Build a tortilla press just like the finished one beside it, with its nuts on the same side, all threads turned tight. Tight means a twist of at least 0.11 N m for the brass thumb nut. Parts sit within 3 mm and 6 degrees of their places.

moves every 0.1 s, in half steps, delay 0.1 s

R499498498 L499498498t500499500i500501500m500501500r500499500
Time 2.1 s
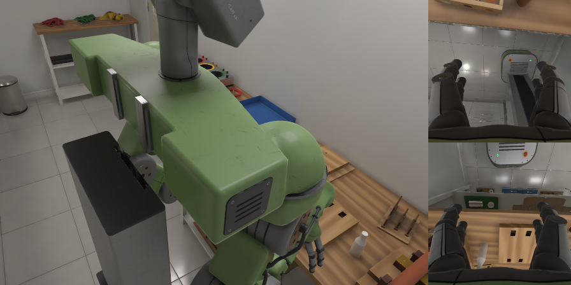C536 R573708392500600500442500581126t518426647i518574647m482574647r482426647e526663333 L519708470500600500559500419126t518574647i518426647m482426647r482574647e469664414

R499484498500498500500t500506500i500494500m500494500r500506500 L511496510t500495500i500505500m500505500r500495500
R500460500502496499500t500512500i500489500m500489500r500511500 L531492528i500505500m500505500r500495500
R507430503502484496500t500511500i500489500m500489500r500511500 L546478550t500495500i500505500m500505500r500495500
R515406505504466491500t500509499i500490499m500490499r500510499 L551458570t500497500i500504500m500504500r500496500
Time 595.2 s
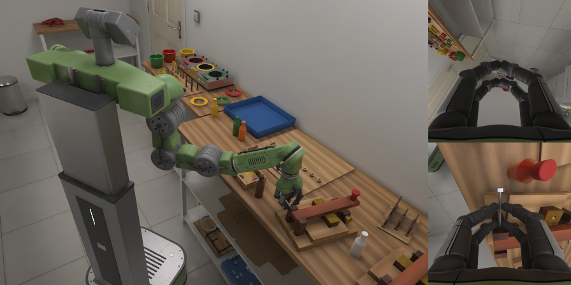C536 R578719449514599505592485535005t519491647i518511647m482510647r482490647e501685468 L327677628497571570415535461000t518508646i518495646m482494646r482507646e358693546

Rt500497500i500503500m500503500r500497500
Rt500494500i500506500m500506500r500493500
Rt500492500i500508500m500508500r500489500
Ri500505500r500489500
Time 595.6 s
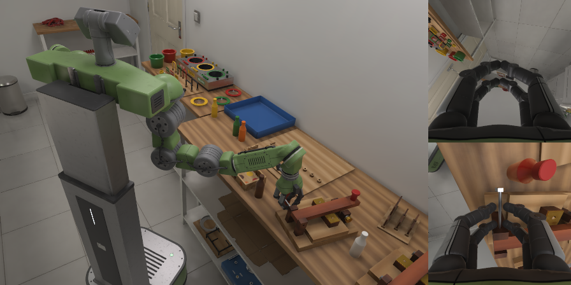C536 R578719449514599505592485535016t519485647i518517647m482515647r482484646e501685468 L327677628497571570415535461000t518508646i518495646m482494646r482507646e358693546

Rr500491500 Li500503499
Rr500497500
Rm500501499r500502500 Lt500498500
Rr500504500 Lt500498499
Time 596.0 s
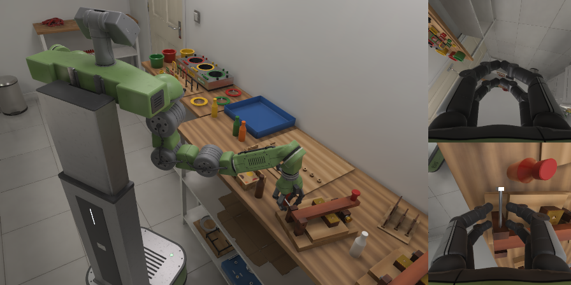C536 R578719449514599505592485535022t519481647i518519647m482519647r482477646e501685468 L327677627497571570415535461000t518508646i518495646m482494646r482507646e358693546

hold
hold
hold
R496482500
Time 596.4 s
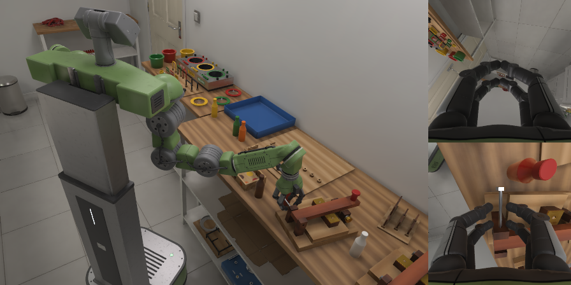C536 R578719449514599505592485535022t519481647i518519647m482519646r482480646e501685468 L327677627497571570415535461000t518508646i518495646m482494646r482507646e358693546

R493466500
R491462501 Lm500504499
R493470500
R496482500
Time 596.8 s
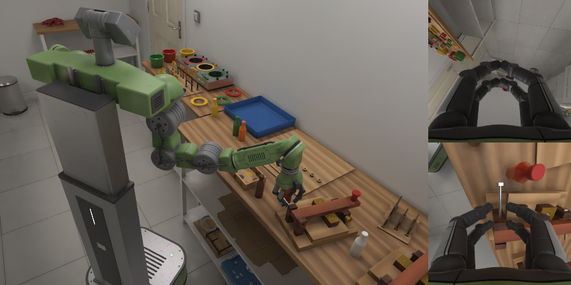C536 R577712450515599505592485535022t519481647i518519647m482519646r482481646e500681468 L327677627497571570415535461000t518508646i518495646m482494646r482507646e358693546

hold
hold
hold
Rt500495501i500504501m500504501r500496501
Rt500474504i500525504m500525504r500475504
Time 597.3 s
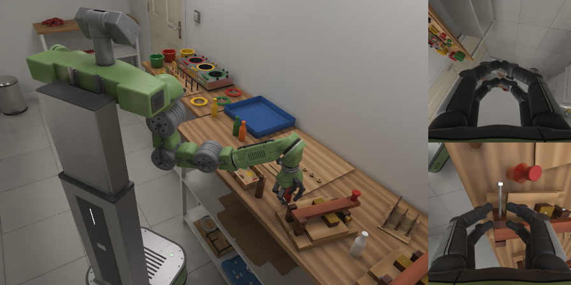C536 R577712450514599505592485535027t519478648i518521647m482521647r482479647e501680468 L327677627497571570415535461000t518508646i518495646m482494646r482507646e358693546

Rt500445498i500556498m500555498r500445498 Li500504498
Rt500431484i500572484m500571485r500429485
Rt500445477i500560477m500560478r500440478
Rt500472482 Lt500497499
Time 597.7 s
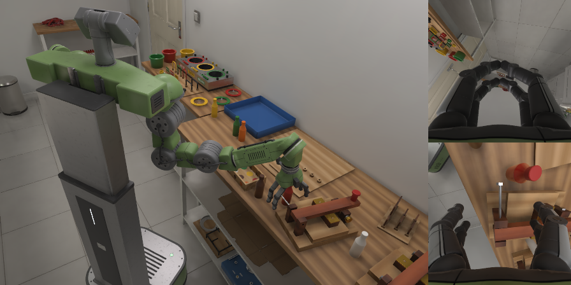C536 R577712450514599505592485535126t519410637i518588639m482588639r482412639e501680468 L327677627497571570415535461000t518508646i518495646m482494646r482507646e358693546

Rt500489491i500514490
Rt500493493m500504496r500496496
Rt500492493
hold
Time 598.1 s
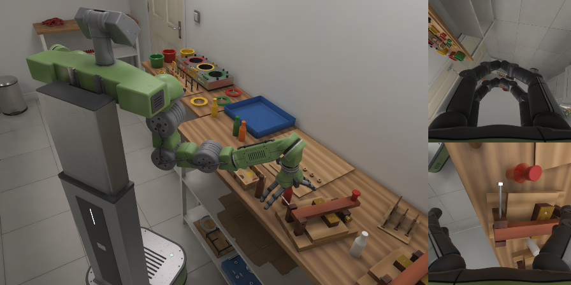C536 R577712450514599505592485535126t519400628i518602629m482601629r482398629e501680468 L327677627497571570415535461000t518508646i518495646m482494646r482507646e358693546

hold
R498496497501520502500t500505504i500494504m500495504r500505504e503500498
R498492492503542505500m500494504r500506504 Lt500498499
R498492489504556507500e506488499
